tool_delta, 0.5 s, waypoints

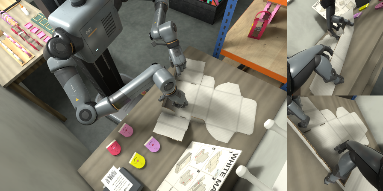R 19 830 402, -38 93 3, 92 38 -10, 96, tips 17 -10 122, 29 104 124, 6 104 125, -13 40 67. L 60 830 590, 3 100 -8, -40 8 91, 42, tips 17 -3 124, 27 -80 114, 6 -44 75, -13 -40 67. Base. Camera 869, -13 87 47, 99 15 0

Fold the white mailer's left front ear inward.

R499505514504501500499t500503500i500502499m500519496r500500500 L473450514500502518479t500483498i499513493m500500497r500500497 B500500500
